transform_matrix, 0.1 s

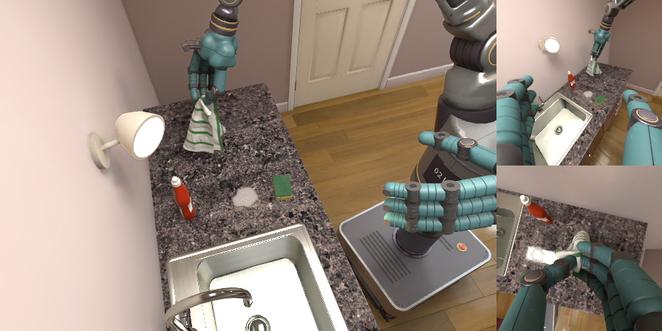R 822 -568 326, 39 1 -92, 4 -100 1, 0, tips 0 -19 233, 37 7 234, 0 9 236, -37 2 234. L 591 95 540, 51 -79 -34, -86 -48 -18, 202, tips 0 120 232, 37 -117 234, 0 -117 234, -37 -117 234. Camera 1038 306 1098, -22 -55 -81, -90 44 -5
right matrix: 0.918 0.042 0.393 0.822 0.041 -0.999 0.012 -0.568 0.393 0.005 -0.919 0.326; gripper: 0.000; thumb: 0.000 -0.019 0.233; index: 0.037 0.007 0.234; middle: 0.000 0.009 0.236; ring: -0.037 0.002 0.234
left matrix: 0.024 -0.862 0.507 0.591 -0.383 -0.476 -0.791 0.095 0.923 -0.175 -0.341 0.540; gripper: 0.202; thumb: 0.000 0.120 0.232; index: 0.037 -0.117 0.234; middle: 0.000 -0.117 0.234; ring: -0.037 -0.117 0.234

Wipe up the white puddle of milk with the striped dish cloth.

right matrix: 0.918 0.042 0.393 0.822 0.041 -0.999 0.012 -0.568 0.394 0.005 -0.919 0.326; thumb: 0.000 -0.013 0.230; middle: 0.000 0.002 0.234
left matrix: 0.023 -0.862 0.507 0.591 -0.382 -0.476 -0.792 0.094 0.924 -0.176 -0.340 0.540
